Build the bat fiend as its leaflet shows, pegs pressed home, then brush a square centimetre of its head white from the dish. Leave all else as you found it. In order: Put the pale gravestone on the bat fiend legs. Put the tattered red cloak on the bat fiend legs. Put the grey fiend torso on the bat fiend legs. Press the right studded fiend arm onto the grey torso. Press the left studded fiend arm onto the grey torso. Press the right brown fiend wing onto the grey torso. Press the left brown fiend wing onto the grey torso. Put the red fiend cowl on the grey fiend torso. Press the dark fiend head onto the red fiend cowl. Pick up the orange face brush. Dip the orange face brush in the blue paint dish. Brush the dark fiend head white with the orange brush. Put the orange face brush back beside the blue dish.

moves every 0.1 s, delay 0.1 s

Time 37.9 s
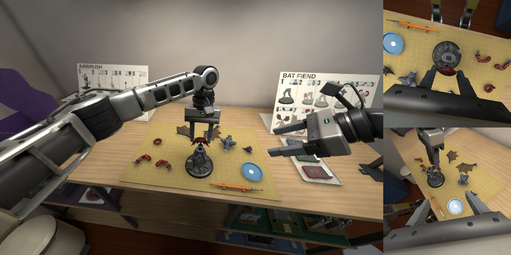C541 R555566312441571539555500584085e626549234 L506585331497597476401500514049e447539305 E500540

L500500500
hold
hold
L501504499499501500500
L501507499498501500500
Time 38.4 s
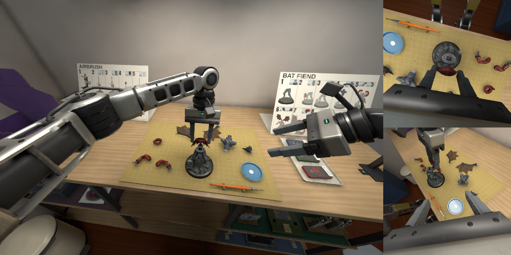C541 R555566312441571539555500584085e626549234 L506585331497597476401500513049e447539305 E500540

L501508499
L500506500
L500504500
hold
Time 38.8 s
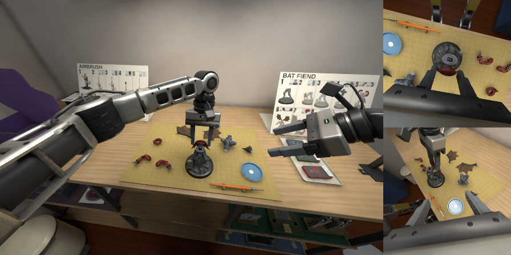C541 R555566312441571539555500584085e626549234 L507588330497597475401500514049e448540305 E500540

hold
hold
hold
L500503500500500500490
L500505500
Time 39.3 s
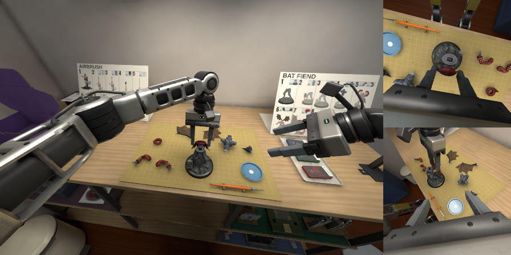C541 R555566312441571539555500584085e626549234 L507589330497597475401500514049e448540305 E500540

L500507500
L500506500
hold
hold
L500504500
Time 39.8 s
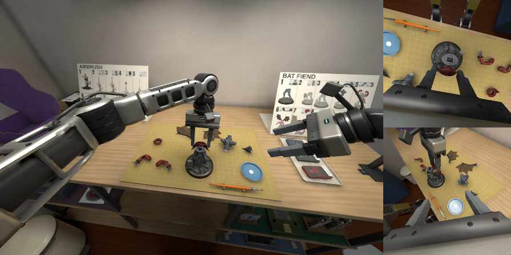C541 R555566312441571539555500584085e626549234 L507590330496597475401500514048e448541305 E500540

L500502500
L500500500
L500499500
L500498500
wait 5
L501499500500500500514
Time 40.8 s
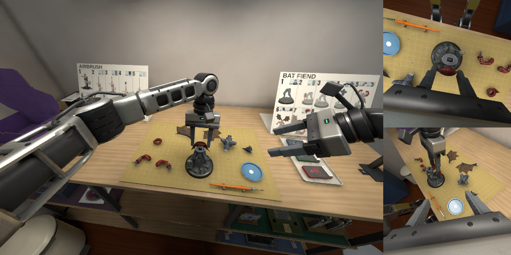C541 R555565312441571539555500584085e626549234 L506590330496597475401500514048e448541305 E500540

hold
hold
hold
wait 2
L500494502
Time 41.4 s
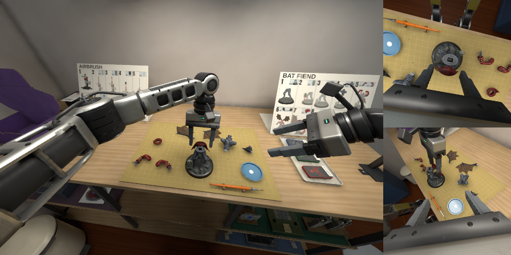C541 R555566312441571539555500584085e626549234 L507589330496597475401500514062e448541305 E500540

L500487504
L502481507503502498500
L504482510507504496500
L509495514514506494500e491492501
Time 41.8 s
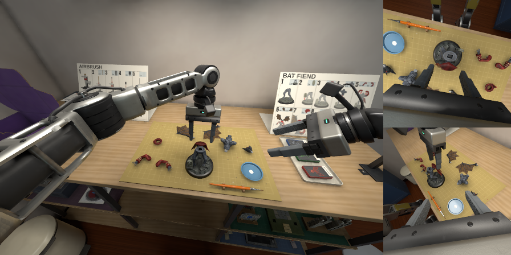C541 R555566312441571539555500584085e626549234 L507584332498597478401501516062e449538305 E500540

L515511517519508491500
L521518518521508490500
L526520518522507490500
L533518516524507492500
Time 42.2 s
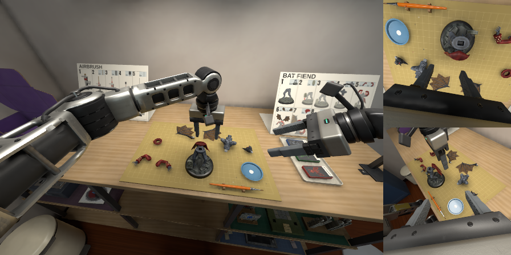C541 R555565312441571539555500584085e626549234 L515588340509599505404508528062e445538305 E500540

L538514515524506493482
L541507511523504495500
L539502508521502497500
L531499505516501498500
